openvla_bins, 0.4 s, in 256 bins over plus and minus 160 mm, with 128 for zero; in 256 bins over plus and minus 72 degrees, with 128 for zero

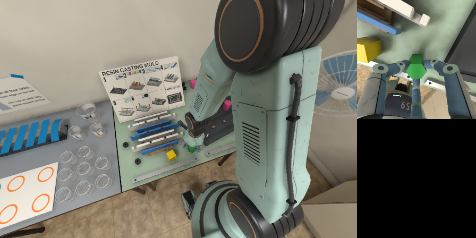R 70 137 705, 0 55 83, 97 -20 13, 32, tips 0 -25 145, 21 12 145, -21 12 145. Base. Camera 1515, 0 -54 -84

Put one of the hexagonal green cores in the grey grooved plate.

128 122 120 128 128 128 30 128 132 126 124 126 125 132 125 124 128 128 128
